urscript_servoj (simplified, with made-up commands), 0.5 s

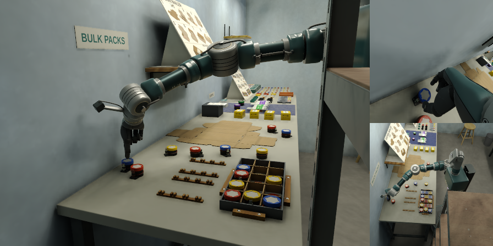R joints 86 6 -114 44 -113 80 -62, 726 -109 63, 9 2 -100, 35 -94 2, 30, tips 15 16 124, 15 78 125, 7 43 74, -10 40 66, -21 39 59. Torso joints 695. Base. Camera 427 739 367, 11 -97 -23, -99 -11 -3
servoj([1.4978, 0.1050, -1.9981, 0.7756, -1.9781, 1.3893, -1.0734])
rq_move(175)
set_thumb([0.015, 0.016, 0.124])
set_index([0.015, 0.078, 0.125])
set_middle([0.007, 0.043, 0.074])
set_ring([-0.010, 0.040, 0.066])
set_little([-0.021, 0.039, 0.059])
set_torso([0.695])
set_base([0.000, 0.000, 0.0000])

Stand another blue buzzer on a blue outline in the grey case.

servoj([1.4690, 0.0918, -2.0046, 0.7449, -1.9861, 1.3672, -1.0697])
set_little([-0.022, 0.040, 0.059])
set_base([0.000, 0.000, 0.0001])
